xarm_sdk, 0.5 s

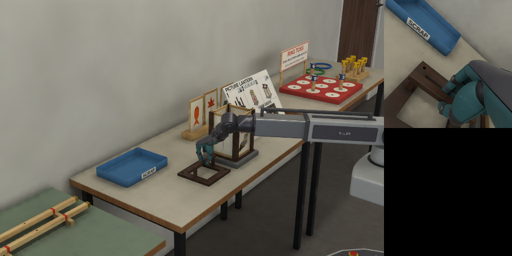R 694 411 842, 0 1 -100, 100 4 0, 11, tips 15 34 122, 23 59 122, 6 60 123, -8 28 64, -17 31 57. Base. Camera -512 1974 1820, 58 -72 -38, -78 -63 0
arm.set_servo_cartesian([694.2, 410.7, 842.1, 179.8, -0.3, 92.1])
arm.set_gripper_position(97)
arm.move_thumb(14.8, 33.8, 121.7)
arm.move_index(23.5, 59.4, 122.2)
arm.move_middle(6.1, 59.5, 122.7)
arm.move_ring(-7.9, 28.4, 64.5)
arm.move_little(-17.3, 31.1, 56.7)
base.move(0.0, 0.0, 0.0)

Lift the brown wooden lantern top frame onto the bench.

arm.set_servo_cartesian([694.6, 410.9, 869.6, 179.9, -0.3, 92.0])
arm.set_gripper_position(162)
arm.move_thumb(14.7, 29.0, 122.1)
arm.move_index(23.6, 64.0, 122.6)
arm.move_middle(6.3, 64.2, 123.0)
arm.move_little(-16.8, 31.2, 57.4)
